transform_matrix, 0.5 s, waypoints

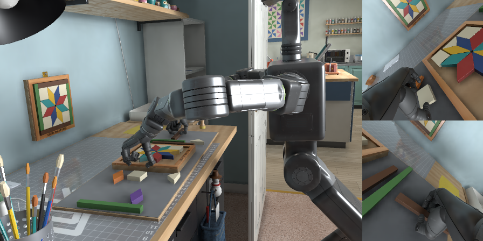R 509 -256 889, 0 0 -100, 100 1 0, 9, tips 17 30 106, 18 63 108, 6 44 74, -10 40 66, -22 39 59. L 495 243 919, 0 1 -100, -99 11 0, 36, tips 15 -12 111, 15 -82 113, 6 -44 74, -10 -40 66, -22 -39 59. Base. Camera 56 1191 1302, 28 -93 -22, -96 -28 -4
right matrix: -0.010 1.000 0.000 0.509 1.000 0.010 0.001 -0.256 0.001 0.000 -1.000 0.889; gripper: 0.009; thumb: 0.017 0.030 0.106; index: 0.018 0.063 0.108; middle: 0.006 0.044 0.074; ring: -0.010 0.040 0.066; little: -0.022 0.039 0.059
left matrix: -0.111 -0.994 0.001 0.495 -0.994 0.111 0.005 0.243 -0.005 -0.001 -1.000 0.919; gripper: 0.036; thumb: 0.015 -0.012 0.111; index: 0.015 -0.082 0.113; middle: 0.006 -0.044 0.074; ring: -0.010 -0.040 0.066; little: -0.022 -0.039 0.059
base: 0.000 0.000 0.000

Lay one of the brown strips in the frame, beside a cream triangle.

right matrix: -0.010 1.000 0.001 0.509 1.000 0.010 0.001 -0.256 0.001 0.001 -1.000 0.889; gripper: 0.000; thumb: 0.018 0.038 0.103; index: 0.020 0.053 0.103; middle: 0.006 0.044 0.072; ring: -0.010 0.040 0.064; little: -0.021 0.039 0.057
left matrix: -0.111 -0.994 0.001 0.496 -0.994 0.111 0.005 0.243 -0.005 -0.001 -1.000 0.920; ring: -0.010 -0.040 0.065; little: -0.021 -0.039 0.059
